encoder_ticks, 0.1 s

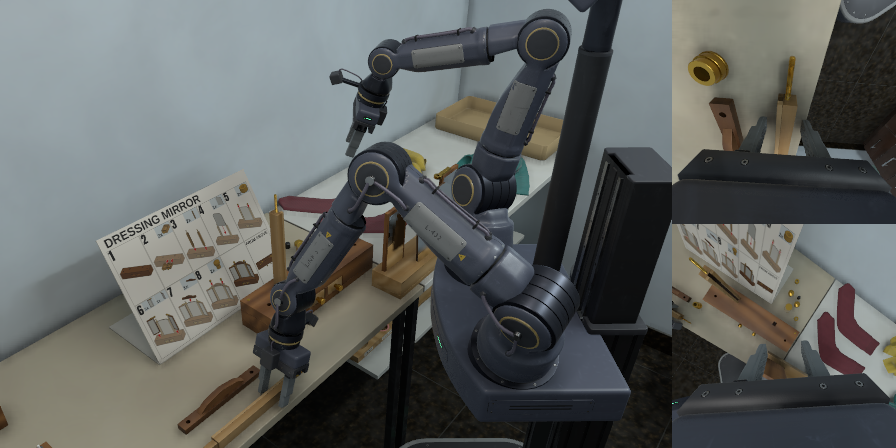R joints 62 -26 43 115 -2 56 -19, 349 -323 376, 32 -13 -94, -4 -99 12, 48. L joints -38 71 -32 93 -13 24 -94, 514 98 17, 20 24 -95, -76 65 0, 48. Torso joints 576. Base. Camera 398 975 983, -1 -84 -54, -100 1 0
2754,1757,2535,3359,2022,2690,1830,48,1611,2856,1681,3107,1901,2315,973,48,576,0,0,2048

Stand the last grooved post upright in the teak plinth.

2755,1758,2535,3359,2022,2690,1831,48,1610,2856,1681,3106,1900,2316,973,8,576,0,0,2048
